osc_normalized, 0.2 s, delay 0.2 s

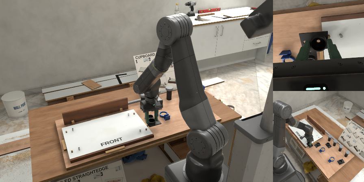R 447 47 918, 0 -1 -100, 1 100 -1, 41. Base. Camera -508 520 1671, 81 -33 -48, -39 -92 -3

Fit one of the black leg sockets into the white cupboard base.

[0.001, 0.116, -0.028, -0.001, 0.011, 0.012, 0.41, 0.000, 0.000, 0.000]
